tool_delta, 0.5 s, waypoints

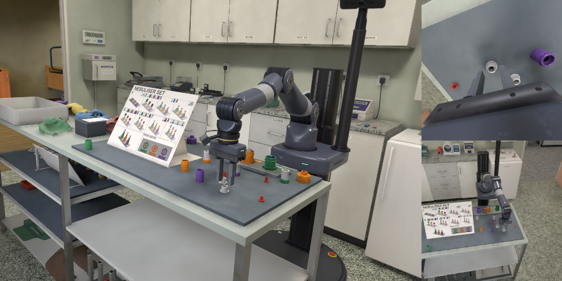R 68 368 961, 0 100 0, -75 0 66, 36. Base. Camera 421, 1 25 97, 100 -6 0

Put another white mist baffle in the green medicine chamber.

R500500521500500500500 B500500500
